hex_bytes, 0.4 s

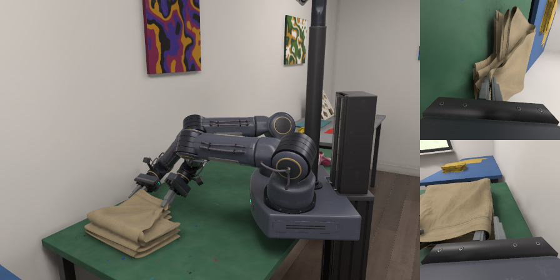R -333 561 1275, -51 39 -77, -83 0 55, 16. L -192 563 1200, -52 65 -56, -45 -76 -47, 3. Base. Camera 1416, 0 24 97, 100 2 0

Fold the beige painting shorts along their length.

77D80464C7FB7E5804D228038068077F48067FFF34800800800
